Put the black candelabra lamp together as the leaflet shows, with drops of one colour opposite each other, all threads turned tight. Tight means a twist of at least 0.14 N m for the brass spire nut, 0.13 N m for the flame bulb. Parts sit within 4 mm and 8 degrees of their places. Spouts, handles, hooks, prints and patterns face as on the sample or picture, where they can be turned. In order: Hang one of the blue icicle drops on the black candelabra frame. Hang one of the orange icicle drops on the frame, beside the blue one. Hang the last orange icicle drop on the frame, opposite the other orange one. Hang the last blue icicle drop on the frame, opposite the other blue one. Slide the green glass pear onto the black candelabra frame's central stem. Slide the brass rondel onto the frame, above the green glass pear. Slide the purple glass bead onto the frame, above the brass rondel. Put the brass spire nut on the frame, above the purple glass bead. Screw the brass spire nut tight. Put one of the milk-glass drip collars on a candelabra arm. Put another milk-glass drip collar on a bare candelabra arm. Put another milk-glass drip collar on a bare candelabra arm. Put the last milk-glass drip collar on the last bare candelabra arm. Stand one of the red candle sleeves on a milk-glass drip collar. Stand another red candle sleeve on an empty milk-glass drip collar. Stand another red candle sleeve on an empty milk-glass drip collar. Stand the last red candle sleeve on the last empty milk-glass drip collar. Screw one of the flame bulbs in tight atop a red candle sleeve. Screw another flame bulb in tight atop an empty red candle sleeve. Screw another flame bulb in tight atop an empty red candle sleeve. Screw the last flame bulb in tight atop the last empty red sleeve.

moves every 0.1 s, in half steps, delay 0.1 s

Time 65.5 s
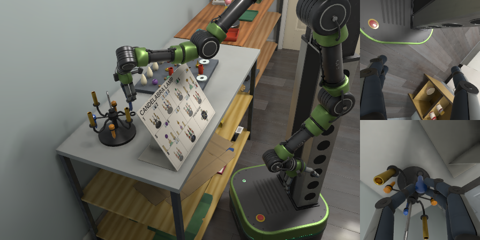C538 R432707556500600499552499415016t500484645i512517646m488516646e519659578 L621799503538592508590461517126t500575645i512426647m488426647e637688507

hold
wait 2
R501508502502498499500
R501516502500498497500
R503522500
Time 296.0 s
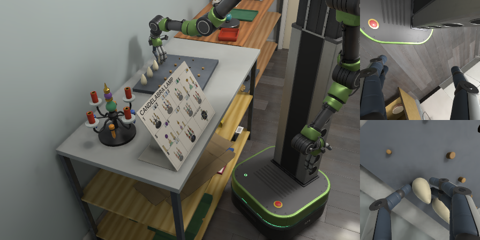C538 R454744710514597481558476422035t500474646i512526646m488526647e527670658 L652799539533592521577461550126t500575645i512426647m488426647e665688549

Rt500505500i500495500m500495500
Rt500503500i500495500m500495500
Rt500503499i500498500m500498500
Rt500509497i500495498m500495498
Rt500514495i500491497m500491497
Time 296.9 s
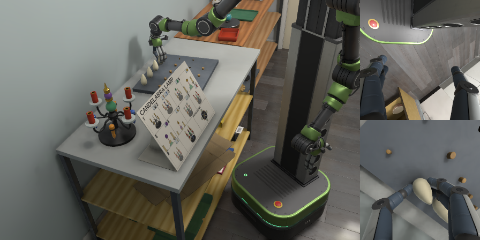C538 R454744710514597481559477422026t500479645i512522646m488522646e527670658 L651799539533592521577461550126t500575645i512426647m488426647e665688549

R502494499 L502496499
R502484499e500486500 L502486499e500486500
R502470499e500470500 L502472499e500470500
R502452499e500456500 L502456499e500456500
R502438499e500450500 L502442499e505448503
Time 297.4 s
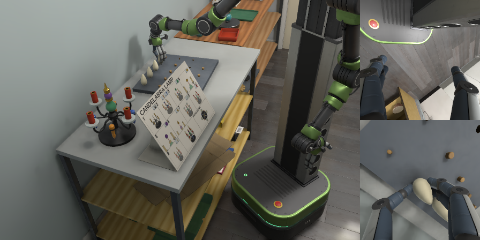C538 R454742710514597481559477422026t500479645i512522646m488522647e527669658 L651798539533592521577461550126t500575645i512426647m488426647e665686549

R502434499e502448499 L502438499e507444504
R504438499e500448500 L502440499e505444503
R504444499e500446500 L501446498e502446499
R501446498e500446500 L502448499e499446498
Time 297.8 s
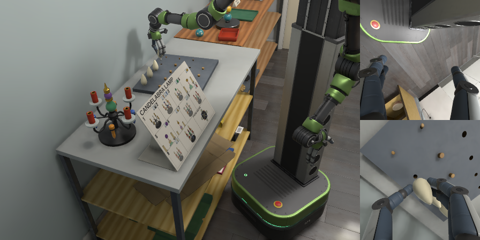C538 R454733710514597481559477422026t500479645i512522646m488522647e528660658 L652788539533592521577461550126t500575645i512426647m488426647e666677550

R501444498e498446501 L502446499e500446500
R501444498e498446501 L502448499e499446498
R502442499e498446501 L502446499e500446500
R502444499e498446501 L502448499e499446498
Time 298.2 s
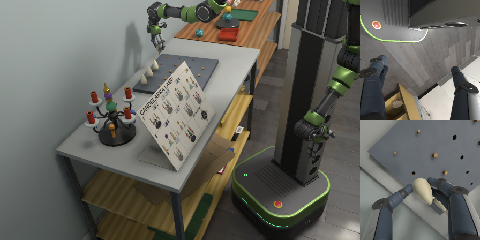C538 R454723709514597481559477422026t500479645i512522646m488522647e528652658 L652778539533592521577461550126t500575645i512426647m488426647e666669550

R502446499e498446501 L502448499e499448498
R502454499e498444501 L502456499e495450495
R502468499e497452503 L501470498e490460493
hold
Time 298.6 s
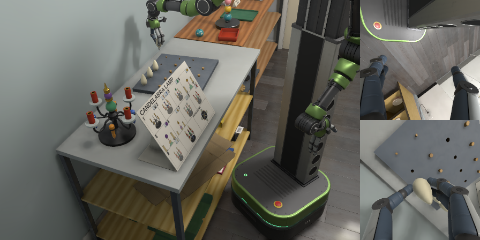C538 R454715709514597481559477422026t500479645i512522646m488522647e528643658 L652771539533592521577461550126t500575645i512426647m488426647e666660549

hold
Rt500512496i500488496m500488496 L502498499
hold
hold
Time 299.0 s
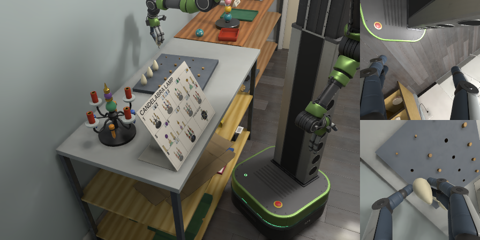C538 R454713709514597481558476422026t500479645i512522646m488522647e527639658 L651768539533592521577461550126t500575645i512426647m488426647e665657549

R500490477500494500500
R497486451502488499500
R488480414502480499500
R481478389500476500500
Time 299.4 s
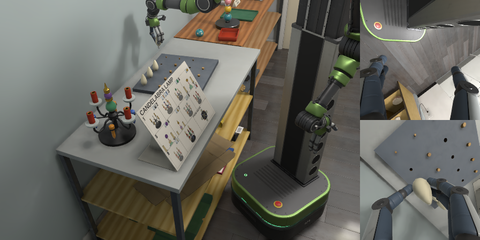C538 R454712708514597482560477423026t500479645i512522646m488521646e528640657 L651768539533592521577461550126t500575645i512426647m488426647e665657549

R477474374500472500500
R475474368500472500500
R474474364500472500500
R474476364498470499500
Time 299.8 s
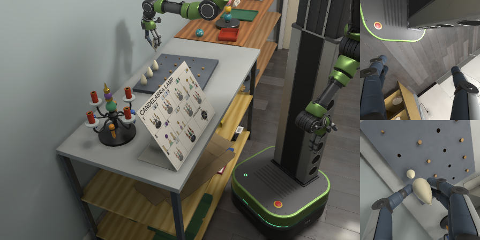C538 R451709690517597485570477432026t500479645i512522646m488521646e531646647 L652768539533592521577461550126t500575645i512426647m488426647e665657549

R474474364498470499500
R475476366498470499500
R475474366500472500500
R475474366500472500500
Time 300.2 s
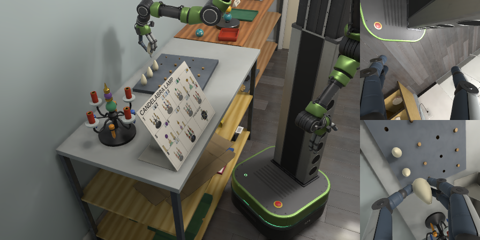C538 R445704665520597488581476447026t500479645i512522646m488521646e531648638 L651768539533592521577461550126t500575645i512426647m488426647e665657549

R476474363500470500500
R476474363498470501500
R476474363498470501500
R477474365498472501500
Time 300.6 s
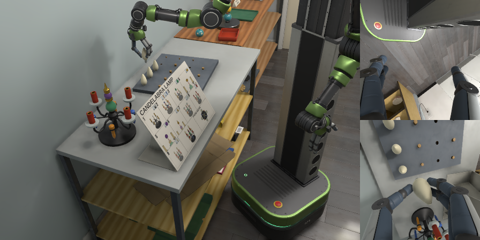C538 R441701643522597492589477461026t500479645i512522646m488521646e530648630 L651768539533592521577461550126t500575645i512426647m488426647e665657549

R475474366500472500500
R475474366500470500500
R474474364500470500500
R474472364498470501500
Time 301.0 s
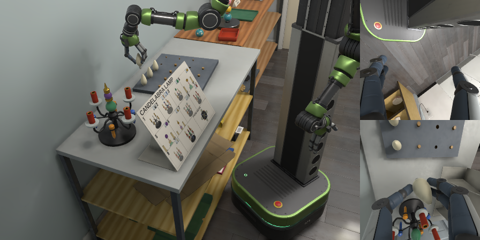C538 R436697620523597496594476477026t500479645i512522646m488521646e526646622 L651768539533592521577461550126t500575645i512426647m488426647e665657549

R476474363498472499500
R477474365498472501500
R477474365498470501500
R476476370500472500500
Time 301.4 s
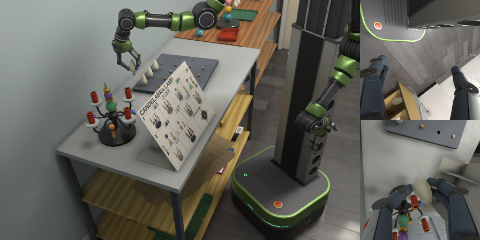C538 R432693598524597499597476493026t500479645i512522646m488521646e520641613 L651768539533592521577461550126t500575645i512426647m488426647e665657549

R481490387500476500500
R486502413500482500500
R494508448498488501500
R497504476
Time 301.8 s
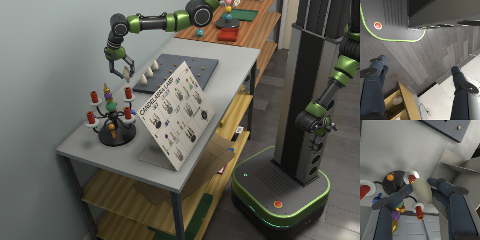C538 R428691578524597503597475507026t500479645i512522646m488521646e514634603 L651768539533592521577461550126t500575645i512426647m488426647e665657549

R500500494
hold
hold
hold
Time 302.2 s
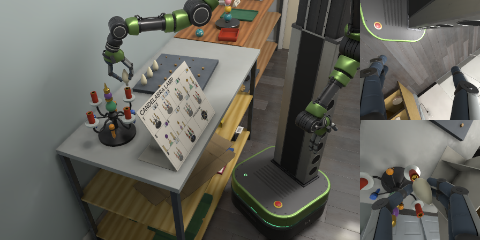C538 R427692575524597503596476510026t500479645i512522646m488521646e513632602 L652768539533592521577461550126t500575645i512426647m488426647e665657549

R500502500
R498506501
R496510501
R499512502502502501500
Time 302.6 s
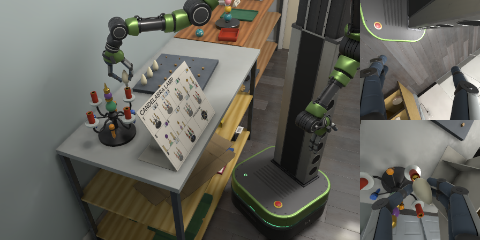C538 R427693575524597503597476510026t500479645i512522646m488521646e513632602 L652768539533592521577461550126t500575645i512426647m488426647e665657549

R501514502
R501514502
R502516499500500500500
R502516499
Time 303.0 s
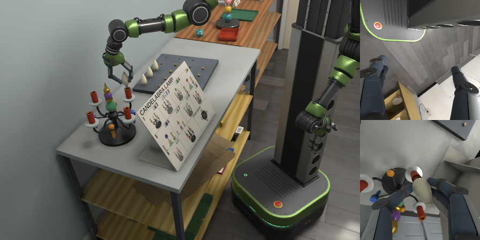C538 R426695575524597504597476509026t500479645i512522646m488521646e512631602 L652768539533592521577461550126t500575645i512426647m488426647e665657549

hold
hold
hold
R502502499
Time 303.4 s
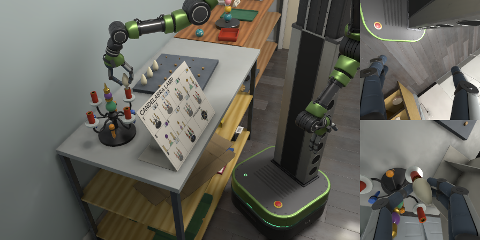C538 R426697575524597504597476509026t500479645i512522646m488521646e512631602 L652768539533592521577461550126t500575645i512426647m488426647e665657549

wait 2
R502502501500522500500
R501502502500546500500t500513496i500487496m500487496
R503502503500584500500
R504502505500614500500
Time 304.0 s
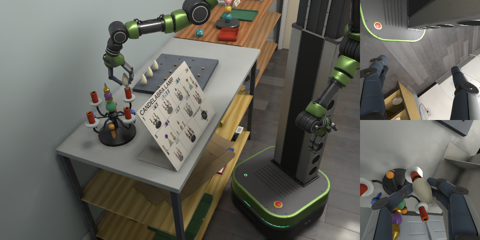C538 R426697575524597501597476500026t500479645i512522646m488521646e511630601 L652768539533592521577461550126t500575645i512426647m488426647e665657549

R504502505501636502500
R505502505501644502500
R507502504501648502500
R507502504500648500500
